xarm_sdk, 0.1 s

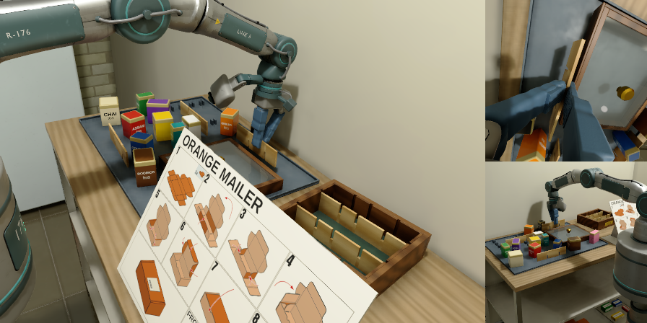R 742 160 69, -15 -3 -99, -98 -14 15, 3. Base. Camera 295 -666 565, 38 77 -51, 91 -42 4
arm.set_servo_cartesian([741.9, 160.5, 68.7, 171.2, -0.3, -81.7])
arm.set_gripper_position(31)
base.move(0.0, 0.0, 0.0)

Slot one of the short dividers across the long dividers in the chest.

arm.set_servo_cartesian([741.6, 155.8, 113.0, 171.1, -0.4, -81.7])
arm.set_gripper_position(0)
